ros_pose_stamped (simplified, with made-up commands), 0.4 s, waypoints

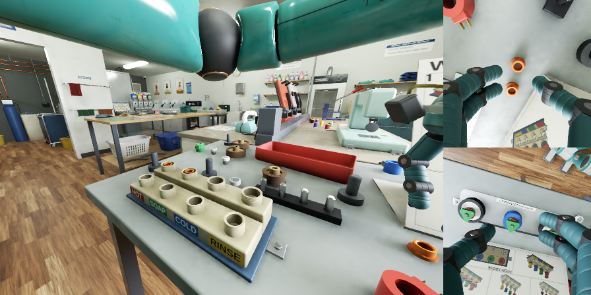R 361 -292 242, 1 0 -100, -52 86 0, 49, tips 0 -34 146, 12 33 147, -12 33 147. L 460 -4 66, 0 -1 -100, 83 55 -1, 34, tips 0 26 146, 12 -25 147, -12 -25 147. Base. Camera 172 68 186, 66 70 -28, 73 -68 0
right_pose: {position: {x: 0.3606, y: -0.2915, z: 0.2421}, orientation: {x: -0.269, y: 0.963, z: -0.001, w: 0.005}}
right_gripper: {position: 0.0494}
right_thumb: {thumb_x: 0.0000, thumb_y: -0.0338, thumb_z: 0.1458}
right_index: {index_x: 0.0115, index_y: 0.0327, index_z: 0.1468}
right_middle: {middle_x: -0.0115, middle_y: 0.0327, middle_z: 0.1468}
left_pose: {position: {x: 0.4598, y: -0.0038, z: 0.0663}, orientation: {x: 0.472, y: 0.881, z: -0.006, w: 0.001}}
left_gripper: {position: 0.0338}
left_thumb: {thumb_x: 0.0000, thumb_y: 0.0262, thumb_z: 0.1457}
left_index: {index_x: 0.0115, index_y: -0.0247, index_z: 0.1467}
left_middle: {middle_x: -0.0115, middle_y: -0.0247, middle_z: 0.1467}
base: {forward: 0.0000, left: 0.0000, turn_left: 0.000}

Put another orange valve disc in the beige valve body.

right_pose: {position: {x: 0.3607, y: -0.2916, z: 0.2418}, orientation: {x: -0.269, y: 0.963, z: -0.001, w: 0.005}}
right_gripper: {position: 0.0491}
right_thumb: {thumb_x: 0.0000, thumb_y: -0.0349, thumb_z: 0.1457}
right_index: {index_x: 0.0115, index_y: 0.0331, index_z: 0.1469}
right_middle: {middle_x: -0.0115, middle_y: 0.0331, middle_z: 0.1469}
left_pose: {position: {x: 0.4633, y: -0.0003, z: 0.0291}, orientation: {x: 0.472, y: 0.882, z: -0.007, w: 0.001}}
left_gripper: {position: 0.0336}
left_thumb: {thumb_x: 0.0000, thumb_y: 0.0263, thumb_z: 0.1457}
left_index: {index_x: 0.0115, index_y: -0.0248, index_z: 0.1467}
left_middle: {middle_x: -0.0115, middle_y: -0.0248, middle_z: 0.1466}
base: {forward: 0.0001, left: -0.0002, turn_left: 0.000}
